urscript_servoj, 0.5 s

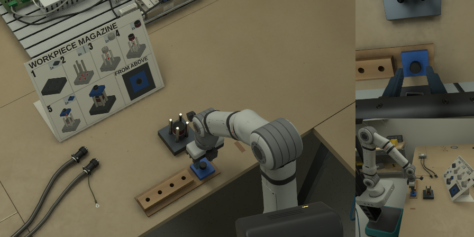R joints -4 13 128 0 39 -4, 450 28 67, 0 0 -100, 14 -99 0, 42. Torso joints 384. Camera -321 534 1702, 49 -26 -84, -44 -90 2
servoj([-0.0702, 0.2348, 2.2286, 0.0023, 0.6792, -0.0733])
rq_move(158)
set_torso([0.384])

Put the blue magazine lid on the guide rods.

servoj([-0.0663, 0.2885, 2.2463, 0.0027, 0.6081, -0.0773])
